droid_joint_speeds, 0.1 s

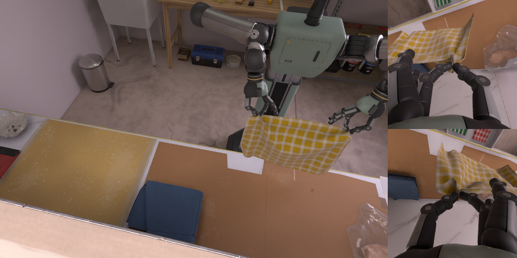R joints 134 50 -108 118 -72 21 52, 521 -185 1217, 30 23 -93, -36 93 11, 0, tips 0 3 142, 23 77 145, 0 20 145, -23 78 145. L joints 135 51 -109 119 -72 21 53, 517 189 1220, 31 -22 -93, 34 93 -11, 0, tips 0 10 144, 23 -78 145, 0 -7 147, -23 -78 145. Torso joints 788. Base. Camera 1230 -285 1979, -59 -14 -79, -23 97 1

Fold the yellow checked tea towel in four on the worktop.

[0.02, 0.03, 0.02, 0.07, -0.01, 0.00, 0.05, 1.00, 0.000, 0.000, 0.000, 0.000, 0.000, 0.000, 0.000, 0.000, 0.000, 0.000, 0.000, 0.000, 0.02, 0.04, 0.02, 0.07, -0.02, 0.01, 0.04, 1.00, 0.000, 0.000, 0.000, 0.000, 0.000, 0.000, 0.000, 0.000, 0.000, 0.000, 0.000, 0.000, 0.000, 0.000, 0.000, 0.00]
